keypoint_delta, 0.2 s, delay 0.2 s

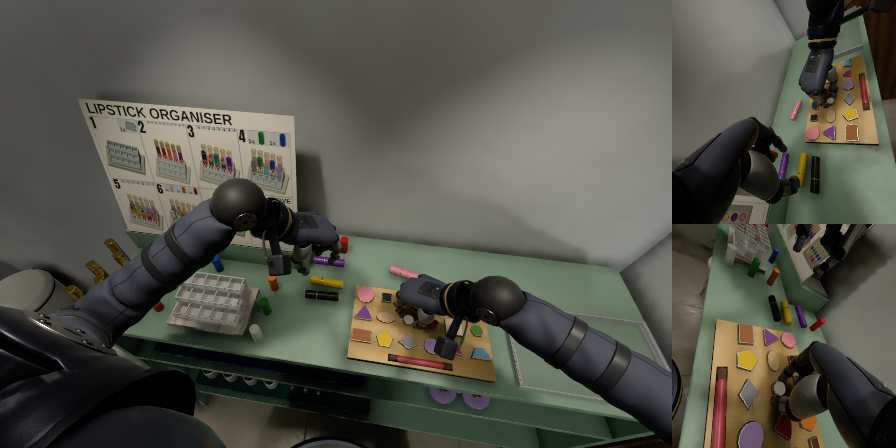R 152 612 276, 0 100 0, -73 0 69, 10, tips 15 28 125, 16 62 126, 6 44 65, -10 42 58, -22 41 53. L -33 495 332, 0 100 0, -89 0 -45, 24, tips 15 -20 124, 15 -74 125, 6 -44 74, -10 -40 66, -22 -39 59. Base. Camera 642, 0 75 66, 100 0 0

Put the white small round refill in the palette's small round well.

R499501500507500495495500506t500497499i499508499m500500505r500500502l500500503 L500500500496500499504500503t500500500i500500500m500500500r500500500l500500500
